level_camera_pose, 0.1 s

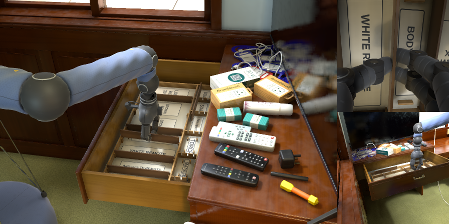R -144 1081 1279, -8 99 12, 24 -10 97, 0, tips 0 -10 176, 15 9 177, -15 9 177. Base. Camera 1823, -4 61 79, 100 7 0
R464770570492599512524490597000t500500500i500500500m500500500 B500500500

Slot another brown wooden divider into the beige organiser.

R465770569492599512524490597000t500532481i500469481m500467479
